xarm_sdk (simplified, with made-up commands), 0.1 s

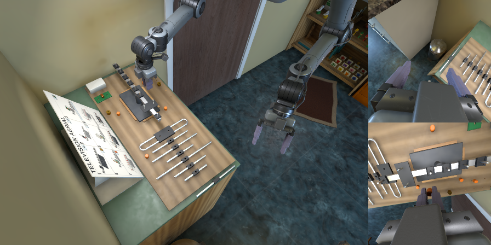R 329 -271 160, 0 0 -100, -39 -92 0, 15. L 372 297 207, 63 11 -76, 17 -98 0, 94. Base. Camera 881 197 967, -48 -24 -84, -50 87 4
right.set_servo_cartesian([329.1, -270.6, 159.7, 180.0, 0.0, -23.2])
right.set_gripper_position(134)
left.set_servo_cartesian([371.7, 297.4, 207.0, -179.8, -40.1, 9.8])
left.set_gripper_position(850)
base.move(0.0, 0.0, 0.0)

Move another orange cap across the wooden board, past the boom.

right.set_servo_cartesian([285.3, -252.7, 136.7, 180.0, 0.1, -23.2])
right.set_gripper_position(0)
left.set_servo_cartesian([371.7, 297.4, 207.0, -179.7, -40.2, 9.8])
